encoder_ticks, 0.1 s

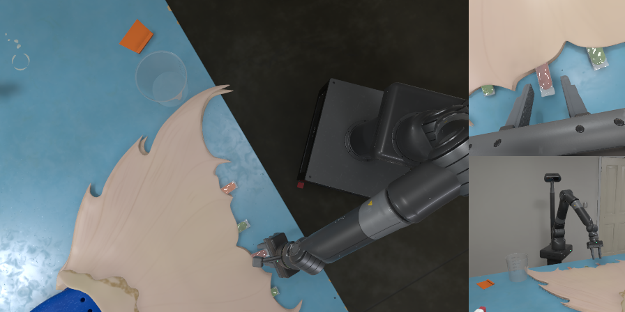R joints 49 25 13 110 -29 24 38, 520 -399 56, 26 -33 -91, -79 -61 0, 43. Camera 332 -535 1145, -6 -2 -100, -26 97 -1
2608,2330,2201,3294,1722,2326,2479,43

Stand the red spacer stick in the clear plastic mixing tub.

2601,2337,2194,3292,1717,2320,2486,43
